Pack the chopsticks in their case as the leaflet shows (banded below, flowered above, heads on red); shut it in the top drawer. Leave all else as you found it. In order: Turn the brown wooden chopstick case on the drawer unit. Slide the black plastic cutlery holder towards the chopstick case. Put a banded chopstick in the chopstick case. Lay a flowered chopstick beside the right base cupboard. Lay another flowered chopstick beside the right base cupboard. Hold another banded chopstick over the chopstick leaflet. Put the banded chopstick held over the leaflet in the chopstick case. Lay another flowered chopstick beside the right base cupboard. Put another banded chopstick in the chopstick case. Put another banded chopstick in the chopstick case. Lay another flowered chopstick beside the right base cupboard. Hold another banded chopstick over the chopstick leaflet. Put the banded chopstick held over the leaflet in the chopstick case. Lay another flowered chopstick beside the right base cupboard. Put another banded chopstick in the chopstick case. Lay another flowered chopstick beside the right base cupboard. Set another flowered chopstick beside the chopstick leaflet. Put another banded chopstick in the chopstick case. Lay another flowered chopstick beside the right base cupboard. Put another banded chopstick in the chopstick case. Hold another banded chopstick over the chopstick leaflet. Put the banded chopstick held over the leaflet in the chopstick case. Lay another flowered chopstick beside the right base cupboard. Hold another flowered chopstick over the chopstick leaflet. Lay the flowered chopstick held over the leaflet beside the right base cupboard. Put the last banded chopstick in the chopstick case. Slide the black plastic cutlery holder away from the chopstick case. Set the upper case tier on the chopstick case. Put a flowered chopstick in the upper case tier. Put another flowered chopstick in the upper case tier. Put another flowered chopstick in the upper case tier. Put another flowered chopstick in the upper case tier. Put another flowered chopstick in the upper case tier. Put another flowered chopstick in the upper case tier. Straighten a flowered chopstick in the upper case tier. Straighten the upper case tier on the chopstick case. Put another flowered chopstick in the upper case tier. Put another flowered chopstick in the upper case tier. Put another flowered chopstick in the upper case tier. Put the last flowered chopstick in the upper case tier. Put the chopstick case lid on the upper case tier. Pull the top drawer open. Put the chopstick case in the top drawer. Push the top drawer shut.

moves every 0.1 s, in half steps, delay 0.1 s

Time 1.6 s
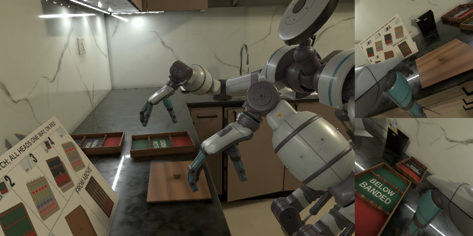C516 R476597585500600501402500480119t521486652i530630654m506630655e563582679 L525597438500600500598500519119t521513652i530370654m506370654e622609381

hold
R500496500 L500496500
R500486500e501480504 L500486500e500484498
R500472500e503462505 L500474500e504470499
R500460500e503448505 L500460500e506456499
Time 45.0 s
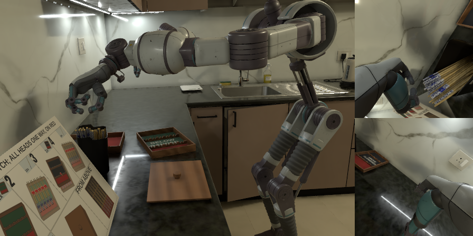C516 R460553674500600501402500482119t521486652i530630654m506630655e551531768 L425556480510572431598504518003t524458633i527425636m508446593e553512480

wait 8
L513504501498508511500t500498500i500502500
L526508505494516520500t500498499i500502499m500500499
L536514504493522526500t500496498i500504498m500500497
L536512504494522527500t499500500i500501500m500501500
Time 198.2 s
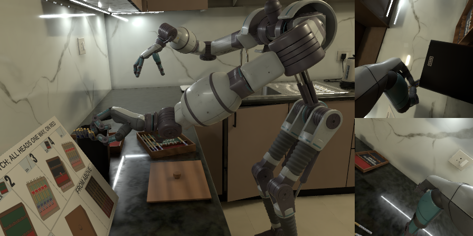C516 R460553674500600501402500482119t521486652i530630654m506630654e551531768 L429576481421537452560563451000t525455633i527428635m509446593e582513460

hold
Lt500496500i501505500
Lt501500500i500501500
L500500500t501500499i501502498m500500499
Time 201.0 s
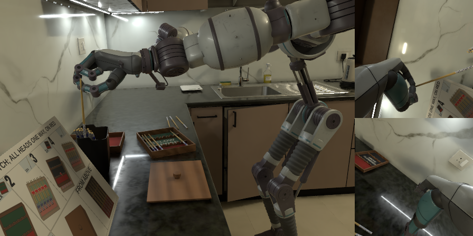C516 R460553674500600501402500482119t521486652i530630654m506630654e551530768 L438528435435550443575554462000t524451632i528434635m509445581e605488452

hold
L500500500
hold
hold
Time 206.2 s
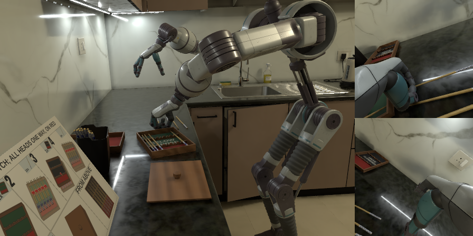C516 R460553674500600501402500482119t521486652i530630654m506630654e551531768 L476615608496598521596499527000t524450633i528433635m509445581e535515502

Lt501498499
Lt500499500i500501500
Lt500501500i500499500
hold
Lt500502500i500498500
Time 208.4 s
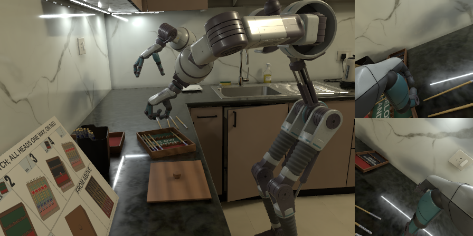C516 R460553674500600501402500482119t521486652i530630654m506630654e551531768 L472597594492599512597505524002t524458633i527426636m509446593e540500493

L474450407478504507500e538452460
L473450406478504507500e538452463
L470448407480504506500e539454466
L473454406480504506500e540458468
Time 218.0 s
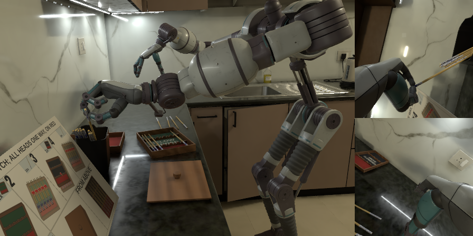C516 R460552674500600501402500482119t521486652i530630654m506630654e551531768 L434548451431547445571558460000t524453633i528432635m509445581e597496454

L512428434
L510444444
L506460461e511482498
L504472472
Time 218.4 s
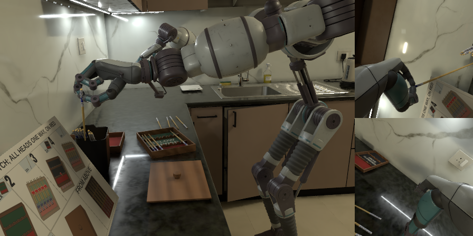C516 R460553674500600501402500482119t521486652i530630654m506630654e551531768 L437534437435549443574556463000t524453633i528432635m509445581e603490452

L501482484
L501488491
L500494496
hold
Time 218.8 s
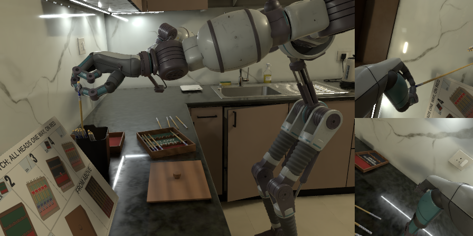C516 R460553674500600501402500482119t521486652i530630654m506630654e551531768 L437529433434549443574556463000t524453633i528432635m509445581e604488452

hold
L500500500
L504496505503500499500
L518474528513498499500
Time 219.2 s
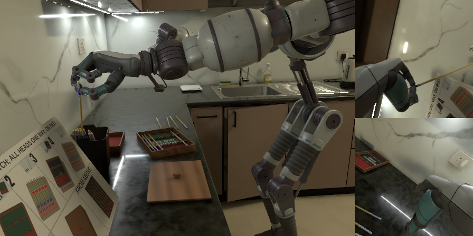C516 R460553674500600501402500482119t521486652i530630654m506630654e551531767 L438529433435550443574556463000t524453633i528432635m509445581e604488452

L533452555524496499500e540482493
L545442574530496498500e549488491
L549450579532496495500e548488493
L549454579533494493500e542490494
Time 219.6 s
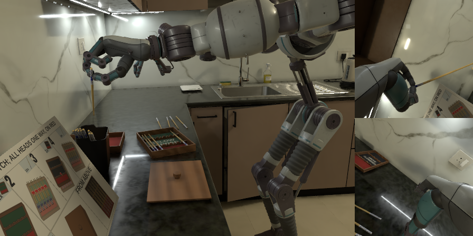C516 R460553674500600501402500482119t521486652i530630654m506630654e551531767 L445521445436559450576560475000t524453633i528432635m509445581e611486451

L549468579534494491500e537496495
L547478583535494490500e531494496
L548486584535492487500e524500496
L548496584533492486500e517508496
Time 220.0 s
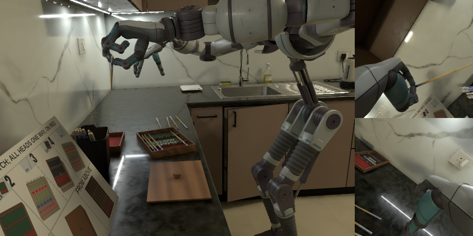C516 R460553674500600501402500482119t521486652i530630654m506630654e551532767 L455515462442573464580560493000t524453633i528432635m509445581e619484449

L549510582533492483500e511506498
L547520578531492482500e507496500
L544528579529490481500
L543542578527490480500
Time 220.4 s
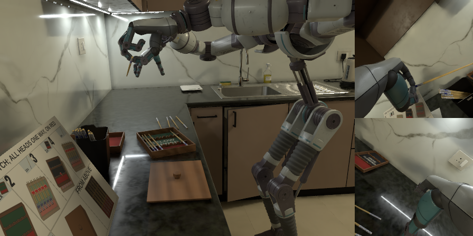C516 R460553674500600501402500482119t521486652i530630654m506630654e551531768 L466518479453586479586550510000t524453633i528432635m509445581e622485449

L542544575526492479500
L541554572524492477500
L539558568524492477500
L537564564521492478500e481490504
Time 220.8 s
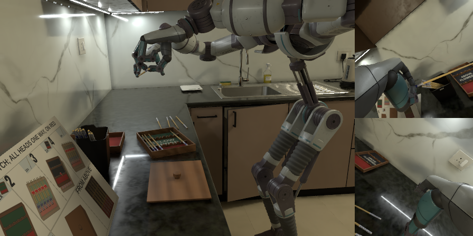C516 R460553674500600501402500482119t521486652i530630654m506630654e551531767 L476528496467594493591534524000t524453633i528432635m509445581e620485449

L536566562520494477500
L535570561517494478500
L533576559517494478500
L531578556517494478500
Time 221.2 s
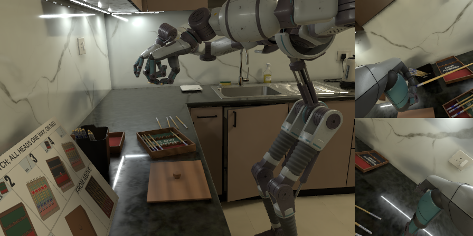C516 R460553674500600501402500482119t521486652i530630654m506630654e551531767 L484543509482598505594516532000t524453633i528432635m509445581e616484450

L530580553514494478500e464498508
L528582552512496477500e462498507
L528582552511496479500e459502509
L527584551511496479500e456504509
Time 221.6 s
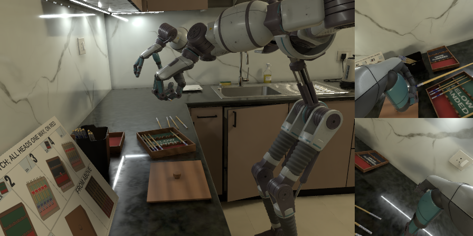C516 R460553674500600501402500482119t521486652i530630654m506630654e551531767 L491560520497599514593497536000t524453633i528432635m509445581e609484451

L528586549511496479500e454508513
L527588546510496480500e455512511
L526590545510496480500e455520511
L525590542510498480500e449518517
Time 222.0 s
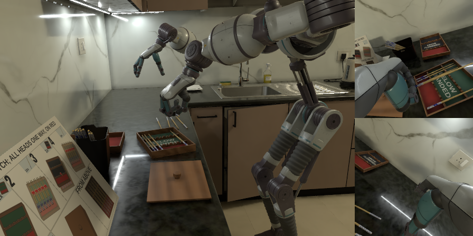C516 R460553674500600501402501482119t521486652i530630654m506630654e551531767 L497578531511597522591481538000t524453633i528432635m509445581e600486454

L523588541508498481500
L523584539506498483500
L517570533507498485500
L510548518
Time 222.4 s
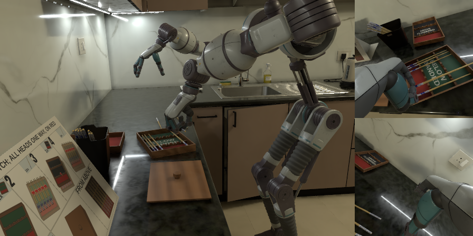C516 R460553674500600501402501482119t521486652i530630654m506630654e551531767 L503595540523593527587467538000t524453633i528432635m509445581e589491457

L504528505
L503514499500500500500
L501508498
L500504500
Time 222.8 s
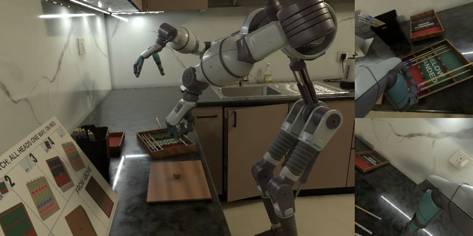C516 R460553674500600501402500482119t521486652i530630654m506630654e551531767 L504601541526592528585465538000t524453633i528432635m509445581e586494458

L497502501
hold
L500502500
hold
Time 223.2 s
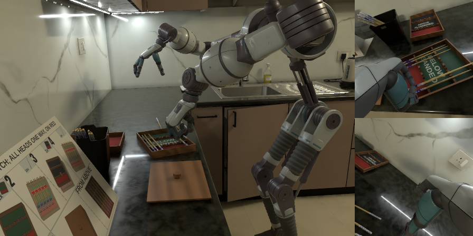C516 R460553674500600501402500482119t521486652i530630654m506630654e551531767 L503602541525592528586465538000t524453633i528432635m509445581e585494458

hold
L500520500498500499500
L501540503
L501540503497502501500e491528503
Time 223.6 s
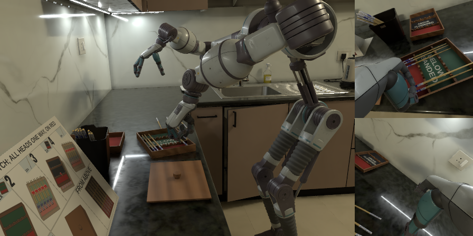C516 R460553674500600501402500482119t521486652i530630654m506630654e551531767 L504604541526592528585465538000t524453633i528432635m509445581e585495458

L500524500e500526500
L501514498e504518498
L503514499
hold
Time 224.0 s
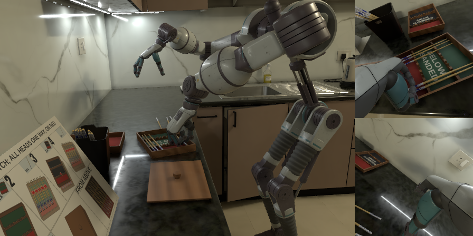C516 R460553674500600501402501482119t521486652i530630654m506630654e551531767 L504610541526593527586465538000t524453633i528432635m509445581e584500459

hold
hold
hold
L500500500t501498499i500503499
Lt500499500i500501500
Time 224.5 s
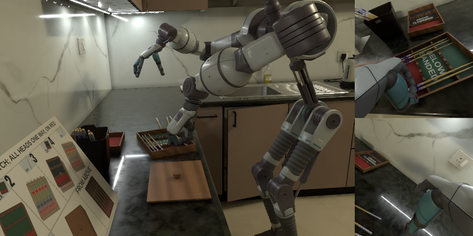C516 R460553674500600501402500482119t521486652i530630654m506630654e551531767 L504610541526593527586465538000t524453633i528432635m509445581e584500459

Lt500501500i500499500
hold
Lt500502500i500498500
Lt500503500i500496500m500500502
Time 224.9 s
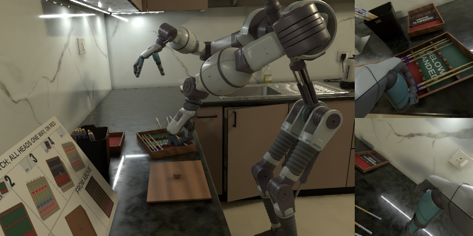C516 R460553674500600501402500482119t521486652i530630654m506630654e551531767 L504610541526593527586465538000t524453633i528432636m509445581e584500459

Lt500505500i499494500m500501507
Lm500500508
Lm500500507
Lm500500505
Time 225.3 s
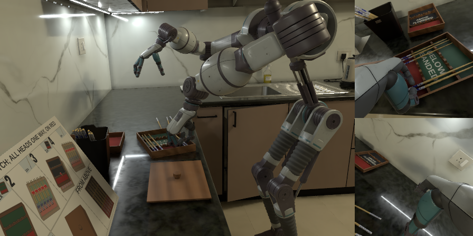C516 R460553674500600501402500482119t521486652i530630654m506630654e551531767 L504610541526593527586465538001t524458633i527426636m509446587e584500459

L500498500
L498486499m500500502
L497470498
L497452498
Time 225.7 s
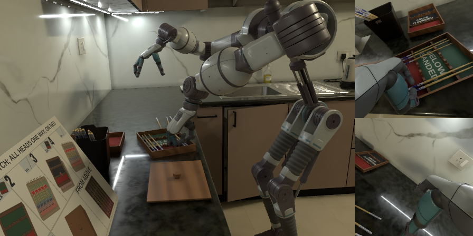C516 R460553674500600501402500482119t521486652i530630654m506630654e551531767 L503609541526593527586465538003t524459633i527425636m509446592e584500459

L496440495
L479436474491504506500e516470494
L458436454485510512500e511466498
L447438442481514514500e511466498
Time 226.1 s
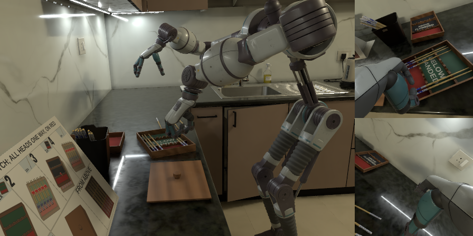C516 R460553674500600501402500482119t521486652i530630654m506630654e551531767 L501598539524594525587468538003t524459633i527425636m509446592e587496457

L443440437479514515500
L443440437477512516500m500500501
L443440437477512514500
L443442437477512514500e504474500
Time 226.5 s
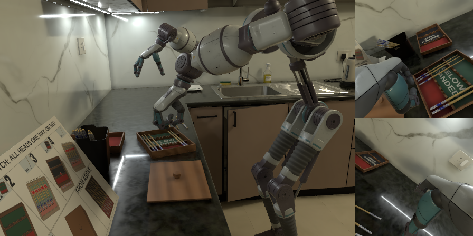C516 R460553674500600501402500482119t521486652i530630654m506630654e551531768 L490585526515598509593483533003t524459633i527425636m509446592e590490457

L442442439474512514500e497474505
L441444436474512514500e497476505
L441446436475512513500
L441448436474512511500
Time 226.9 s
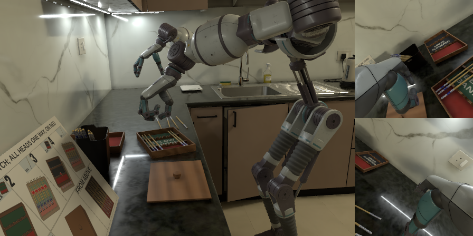C516 R460553674500600501402500482119t521486652i530630654m506630654e551531767 L477573512506599491596497526003t524459633i527425636m509446593e590485457

L441448436471510512500
L440448435471510512500e486482507
L441450436472510510500e486478510
L440450435472508510500e483480511
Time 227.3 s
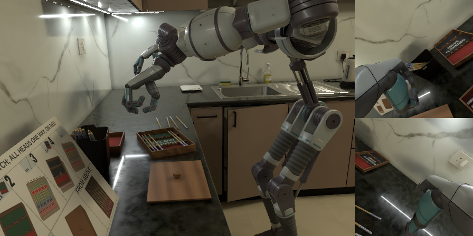C516 R460553674500600501402500482119t521486652i530630654m506630654e551531767 L465562497496596472598509518003t524459633i527425636m509446593e588482458

L440452435470508509500e481486511
L438454434468508508500e477486514
L438458434468508508500e477488514
L439458432468506508500e473488516
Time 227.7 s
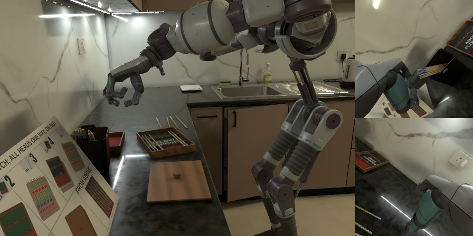C516 R460553674500600501402500482119t521486652i530630654m506630654e551531767 L452552483489588453598517509003t524459633i527425636m509446593e584478461

L440458435468504508500e469490518
L446462444471504508500e475502513
L457474456476504504500e481522504
L468482465482502502500
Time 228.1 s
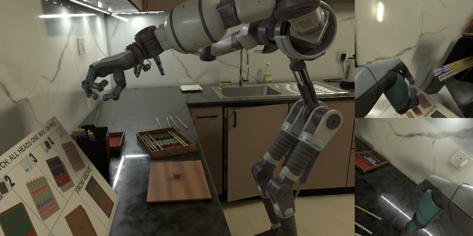C516 R460553674500600501402501482119t521486652i530630654m506630654e551532767 L439543469483575436597523501003t524459633i527425636m509446593e579476464

L479490474488502504500
L486494484492502502500
L493494493494500501500
L497496498
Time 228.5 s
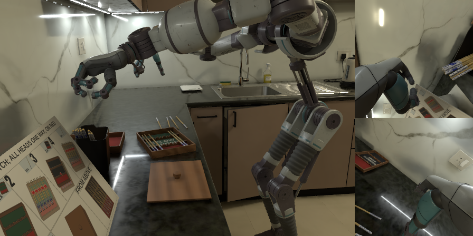C516 R460553674500600501402501482119t521486652i530630654m506630654e551531767 L434539463481569430597524498003t524459633i527425636m509446593e576479465

hold
hold
L489524521503494492500
L476546544504486486500
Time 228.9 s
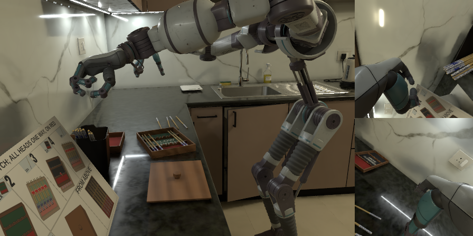C516 R460553674500600501402500482119t521486652i530630654m506630654e551531767 L433539462481568429597524498003t524459633i527425636m509446593e576478465

L468556560503482481500
L468554560503480481500e417502563
L474544552504484483500e426502559
L481536540503488488500
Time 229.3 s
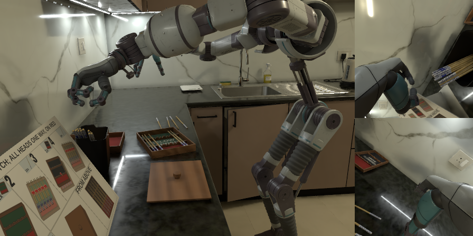C516 R460553674500600501402501482119t521486652i530630654m506630654e551531767 L429549472497571430599513509003t524459633i527425636m509446593e561480475

L488526526502490489500
L492520516502492494500
L492510512500496496500
L495506508
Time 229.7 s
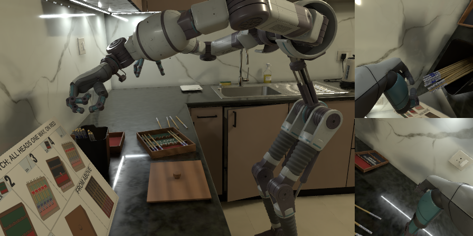C516 R460553674500600501402500482119t521486652i530630654m506630654e551531767 L426555479508572431598505517003t524459633i527425636m509446593e551481483

hold
hold
hold
hold
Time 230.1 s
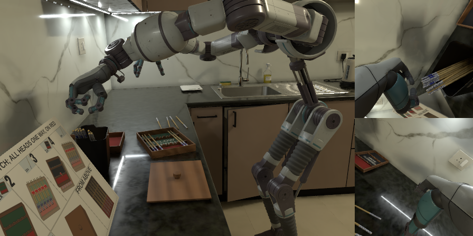C516 R460553674500600501402500482119t521486652i530630654m506630654e551531767 L425556480509572431598504518003t524459633i527425636m509446593e550482484

L506510502498510511500t500498500i500501500
L512518503498520522500t500498499i500502499m500500499
L518524502497526527500t500499500i500501500m499500500
L519524500497528527500e554520449
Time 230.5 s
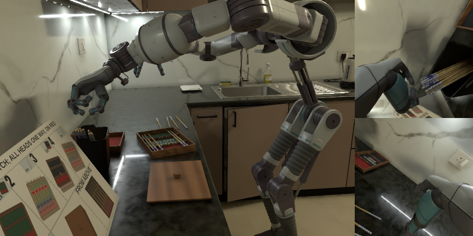C516 R460553674500600501402501482119t521486652i530630654m506630654e551531768 L426558480500572430599511511001t524457633i527426636m509446593e554483480

L518526502497528527500e555524452
L515528503497528527500e553532455
L514526504496528528500
L515528503496528528500
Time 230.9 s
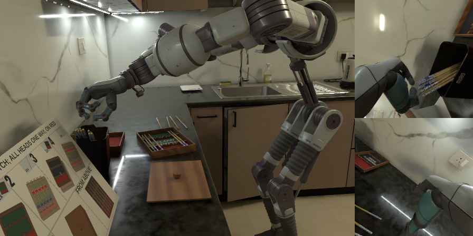C516 R460553674500600501402500482119t521486652i530630654m506630654e551531768 L428562481473567431595530492001t524457633i527426636m508446593e565488470

L516526501497528527500m501500500
L514526500497528527500
L516528501496528528500
L514528500496528528500e544554476
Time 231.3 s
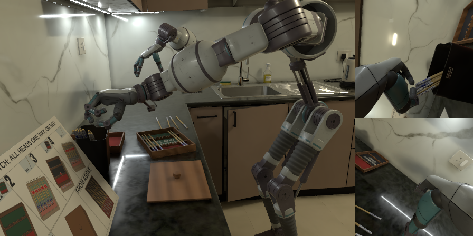C516 R460553674500600501402500482119t521486652i530630654m506630654e551531768 L430567482449558437585546474001t524457633i527426636m509446593e575498463

L514528500496528528500e538550482
L512528500496528528500
L509526497495526526500
L503526495497522519500
